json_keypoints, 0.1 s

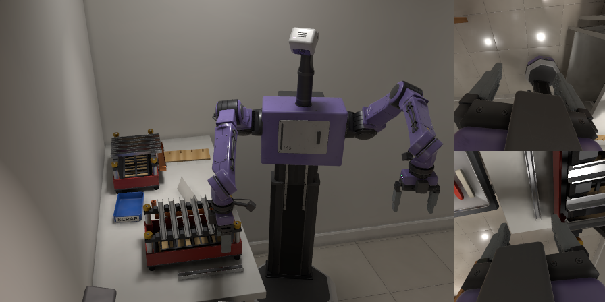R 640 -278 1035, -1 1 -100, -96 -26 1, 76. L 602 302 1161, 0 0 -100, 0 -100 0, 94. Base. Camera 1822 -165 1975, -88 -7 -46, -8 100 -1
{"right": {"points": [640.6, -278.3, 1154.5, 686.2, -265.0, 1034.3, 593.1, -290.3, 1034.8]}, "left": {"points": [601.8, 301.5, 1281.3, 601.7, 244.5, 1161.3, 601.8, 358.5, 1161.4]}, "base": [0.0, 0.0, 0.000]}

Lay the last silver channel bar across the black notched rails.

{"right": {"points": [639.7, -278.4, 1108.5, 686.6, -265.7, 988.6, 593.4, -290.9, 988.4]}, "left": {"points": [601.5, 301.3, 1281.5, 601.4, 244.3, 1161.5, 601.4, 358.3, 1161.6]}, "base": [0.0, 0.0, -0.001]}
